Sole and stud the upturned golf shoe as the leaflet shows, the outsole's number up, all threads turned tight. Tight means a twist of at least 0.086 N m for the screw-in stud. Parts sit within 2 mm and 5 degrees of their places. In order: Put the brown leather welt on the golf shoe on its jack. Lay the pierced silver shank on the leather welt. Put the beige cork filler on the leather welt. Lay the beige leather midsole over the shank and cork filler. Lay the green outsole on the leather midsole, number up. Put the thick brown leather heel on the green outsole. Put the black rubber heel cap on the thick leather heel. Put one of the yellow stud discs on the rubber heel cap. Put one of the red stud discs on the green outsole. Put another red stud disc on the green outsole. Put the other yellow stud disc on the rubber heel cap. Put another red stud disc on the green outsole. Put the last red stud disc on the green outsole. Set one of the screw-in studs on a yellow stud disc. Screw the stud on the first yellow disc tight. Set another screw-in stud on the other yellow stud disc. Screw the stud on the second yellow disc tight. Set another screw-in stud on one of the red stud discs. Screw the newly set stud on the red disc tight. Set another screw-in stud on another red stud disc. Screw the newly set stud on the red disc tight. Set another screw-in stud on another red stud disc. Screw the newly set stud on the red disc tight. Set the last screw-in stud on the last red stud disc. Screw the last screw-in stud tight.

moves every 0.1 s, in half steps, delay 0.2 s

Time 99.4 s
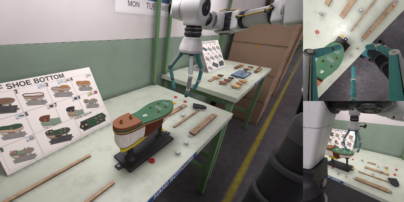C527 R539564400501600499584499446082t500452699i541524700m459524699e594500468

R524520535500486500500
R539534561500466500500
R549542577499448502500
R554548585499432502500
R554548585499422502500
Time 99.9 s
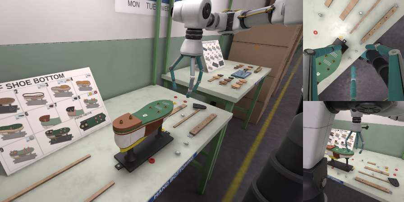C527 R542567405501600499588499452082t500452699i541524700m459524699e601501471

R551546582500418500500
R549542577500416500500
R545542574502416501500
R544540571501416503500
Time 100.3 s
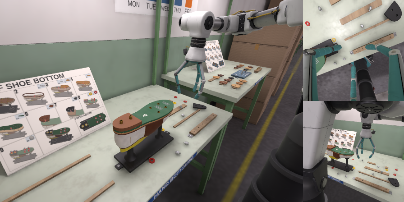C527 R552577422501600499600499500082t500452699i541524700m459524699e623500476

R543538569501418503500
R545538569500418500500
R543538569500418500500
R543538569500416500500
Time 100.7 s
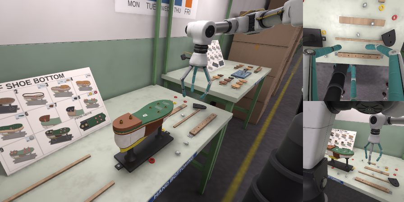C527 R559584434501600500588500547082t500452699i541524700m459524699e637498476

R543540569499416502500
R545540569501416503500
R546544572501416503500
R545546574502416501500
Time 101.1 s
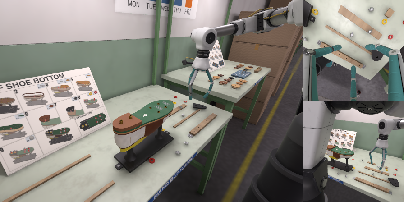C527 R566591447501600499556500583082t500452699i541524700m459524699e648495475

R549552577500416500500
R550556579500418500500
R552562580502424501500
R547564574501434503500
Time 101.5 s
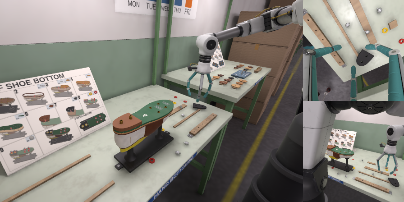C527 R573598458500600500516500599082t500452699i541524700m459524699e654494474

R538560559502456501500
R525552540500476500500
R513534519
hold
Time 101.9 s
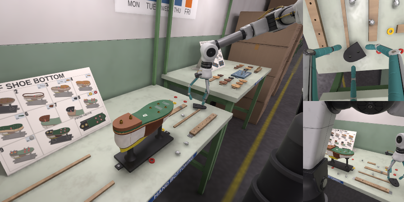C527 R581609471500600500477500597082t500452699i541524700m459524699e659493473

hold
hold
R504510499491500503500
R506522502481500506500
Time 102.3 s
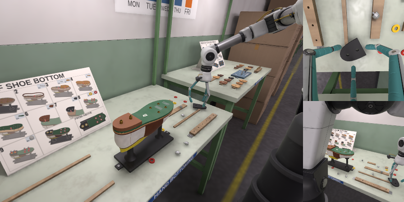C527 R583614474500600500473500596082t500452699i541524700m459524699e659494473

R508532502480500508500
R506530502487500506500
R503520499494500504500
hold
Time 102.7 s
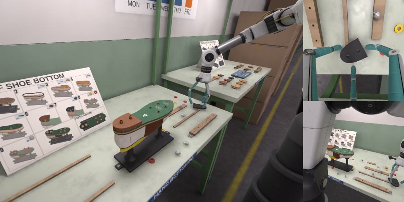C527 R583618474497600491473508596082t500452699i541524700m459524699e659495473

hold
Rt500503500i497499500m503499500
Rt500508500i493496500m507496500
R501500496t500512500i490494500m510494500
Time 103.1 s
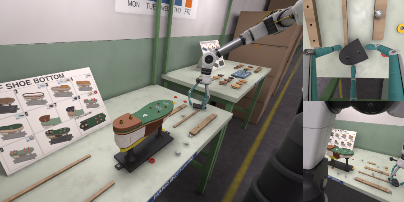C527 R583620474496599489472509596082t500452699i541524700m459524699e659496473

Rt500512500i490494500m510494500
Rt500501500i498499499m502499500
Rt500504499i493496498m507496499
R501498498
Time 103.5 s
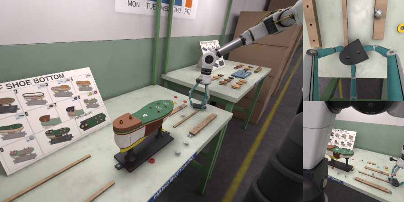C527 R584620474496599489472509596070t500460700i536521700m463521699e659496473

R501492496
R501482496
R501470496
R501464496
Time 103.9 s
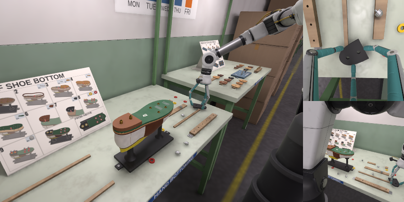C527 R584620474496599489472509596069t500459699i535521699m464521699e659496473

R499470496
R499482497
hold
hold
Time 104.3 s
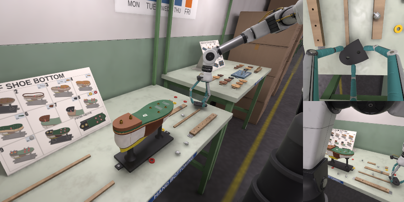C527 R584615474496599489472509596069t500459699i535521699m464521699e661494472

hold
R497474495500502500500
R495448490500504500500
R485416480501512498500
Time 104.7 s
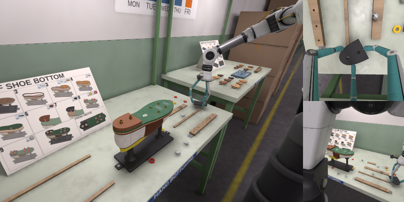C527 R584614474496599489473509596069t500459699i535521699m464521699e661493472

R477400467499522496500
R462392450499532496500
R448396435499540496500
R437408421499544496500e469498511
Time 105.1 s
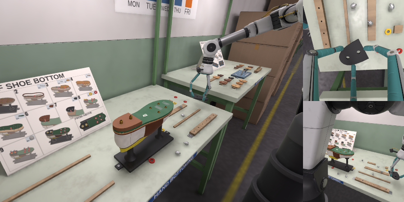C527 R581601471496599490481509598069t500459699i535521699m464521699e663490472

R430420412500546494500e446504516
R423430408500550494500e433510518
R418440402500552494500
R417448399500556494500
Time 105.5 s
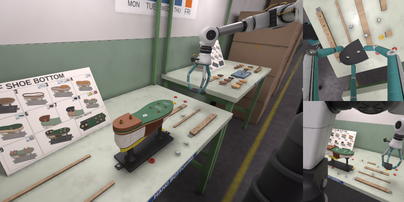C527 R570586458496599491507510599069t500459699i535521699m464521699e659489473

R418456397500558494500
R416460397500560494500
R415466394500560494500
R413468394502560494500
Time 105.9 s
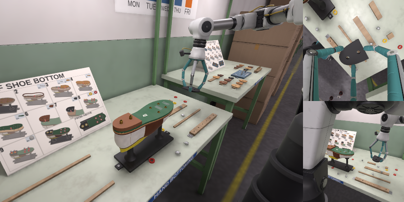C527 R556578442497600492539509592069t500459699i535521699m464521699e643493476

R413474394502562494500e369516489
R413476394501562496500e370512481
R413478394501562496500
R415480394501560496500
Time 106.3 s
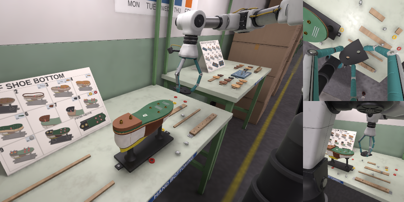C527 R541573424498600493569506572069t500459699i535521699m464521699e620497476

R413480394501560496500
R413482394503560497500
R413482392503558499500
R413484392503556499500
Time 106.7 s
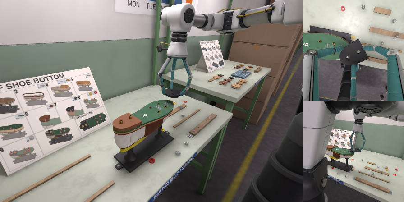C527 R526570407499600495590504544069t500459699i535521699m464521699e596499469

R413484392503554499500
R413486394501552498500
R413488394501548498500
R413490394502544501500
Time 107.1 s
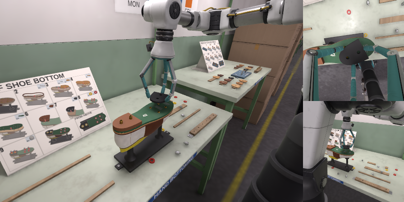C527 R509567386499600497600501508069t500459699i535521699m464521699e570501453

R415494394502540501500
R418498397502532501500
R425506406502524501500
R441518428
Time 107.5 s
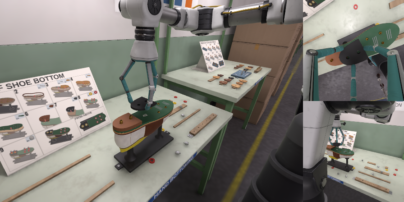C527 R496567371500600498599500486069t500459699i535521699m464521699e557501440

R459526451
R481522475
R493512489
R501502496499500502500
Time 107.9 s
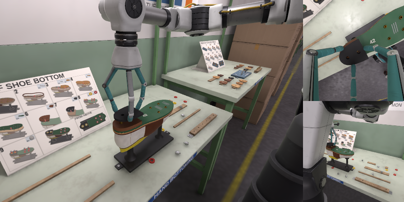C527 R486570359500600499598500478069t500459699i535521699m464521699e548501426

hold
hold
R501502496
R499508496
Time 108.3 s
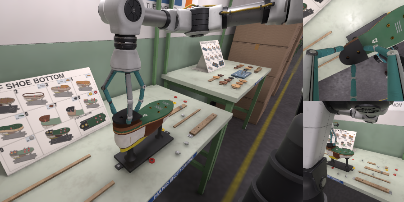C527 R485571359499600498598500478069t500459699i535521699m464521699e547502425

R499512496
R501512498
hold
hold
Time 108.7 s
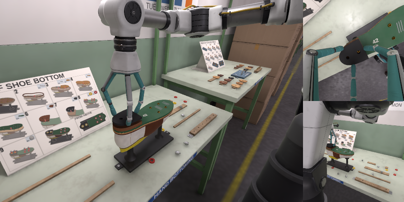C527 R485572359499600498598500478069t500459699i535521699m464521699e547502424

hold
R501498496
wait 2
R501504496t500505499i494496500m507495499
R501510496t500504500i496497500m505496500
Rt500501500i499499500m502499500
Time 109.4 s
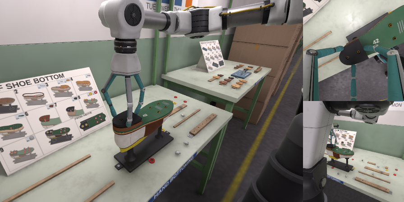C527 R485573359499600498598500478069t500459699i535521699m464521699e548503424

R501504498t500499500i500500499m499500500
Rt500499500i501501500m499501500
Rt500498500i501501500m498501500
Rt500498500i502501500m498501500
Rt500494500i505503500m495503500
Rt500494500i505503500m495503500
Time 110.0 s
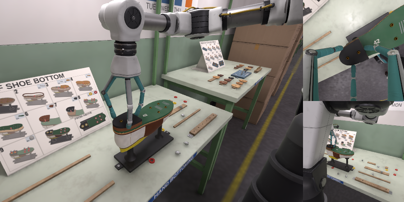C527 R485575359499600498598500478073t500457699i537522699m462522699e548504424

Ri504502500m497502500
hold
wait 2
R503476499t500494500i505503500m495503500
R505452504500502500500t500489500i510506500m491505500
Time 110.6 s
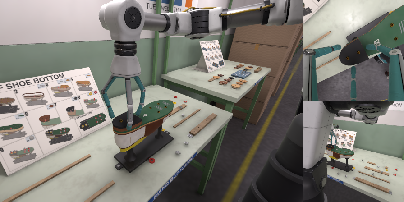C527 R485575359499600498598500478085t500451699i542524699m457525699e548504424

R513430523500504500500t500485500i514508500m486508500
R525426546500506500500t500483500i515509500m485509500
R540448576501506498500t500483500i515508500m485509500
R550476598501508498500
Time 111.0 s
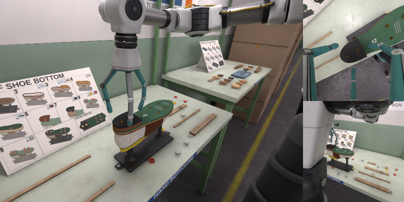C527 R486569360499600498597501477106t500440699i551530699m449529699e548501426

R558498612501510498500i505503500
R561506617503510499500
R561510617503510499500
R559512616503510499500
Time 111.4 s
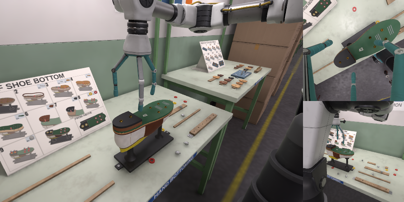C527 R493563375499600498596501473139t500424699i566538699m434538700e556498440

R560512614501512498500
R560510614501512498500
R560508614503512499500
R559508616503512499500
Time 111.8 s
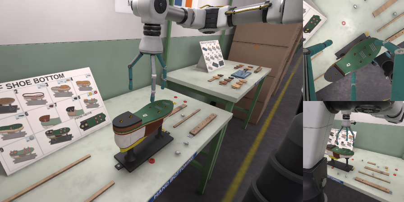C527 R503565396499600499594501467140t500424699i566538699m434538700e571499455

R559512616503512499500
R556520611503512499500
R547546593503512499500
R538578571503512499500
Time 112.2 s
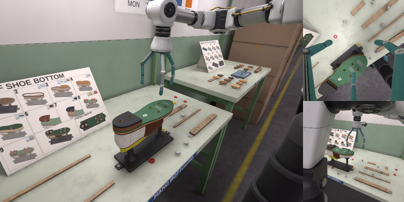C527 R515567419499600500591501459140t500424699i566538699m434538700e592499468

R526608544503512499500
R515622526502512501500e527540500
R508628513502510501500
R506628508502508501500
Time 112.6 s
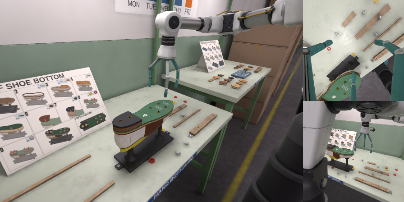C527 R521581431500600501588500453140t500424699i566538699m434538700e600505470

R505624504502506501500
R502614501502506501500
R502594501
R503572499
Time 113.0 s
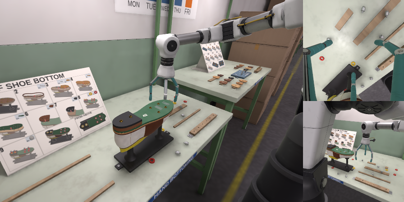C527 R521600433500600501586500449140t500424699i566538699m434538700e601511468

R501542498
R501518496499500502500
hold
hold
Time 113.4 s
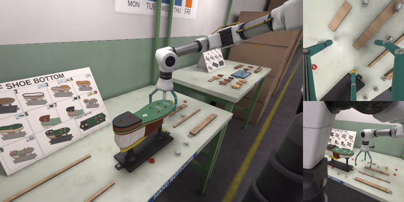C527 R522615433501600502585500448140t500424699i566538699m434538700e600517466

hold
R500506487
R499514477
R500520468
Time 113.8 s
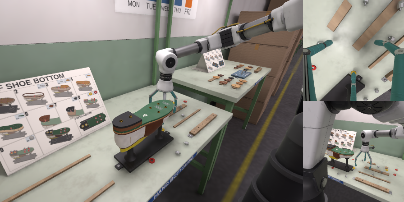C527 R522616433500600501585501447140t500424699i566538699m434538700e600517466

R499520470
R501518477
R500516487
hold
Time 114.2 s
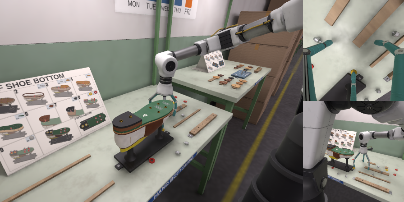C527 R521619429500600501585501448140t500424699i566538699m434538700e599519464

R501504498
hold
hold
hold
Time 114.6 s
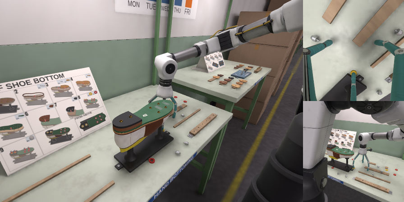C527 R521621428500600501585501447140t500424699i566538699m434538699e598520463

Rt500501500m500499500
Rt500503501i497498501m503498501
Rt500507501i491495501m509495501
Rt500508501i490494501m511494501
Rm508495501
Rt500507500i493496500m508496500
